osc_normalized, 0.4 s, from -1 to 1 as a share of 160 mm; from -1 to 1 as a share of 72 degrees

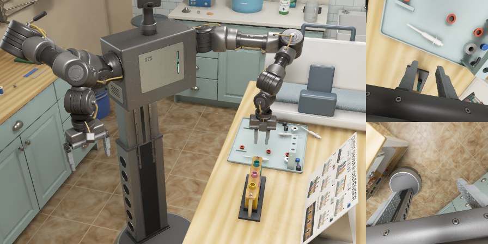R 418 -477 407, 0 0 -100, 0 -100 0, 110. L 423 302 140, 0 0 -100, 70 71 0, 35. Base. Camera 1488 -884 1230, -69 50 -53, 60 80 -3

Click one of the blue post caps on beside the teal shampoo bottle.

[0.000, 0.002, 0.001, 0.000, 0.000, 0.000, -1.00, -0.406, 0.515, -0.109, 0.000, 0.000, 0.043, 0.37, 0.000, 0.000, 0.000]
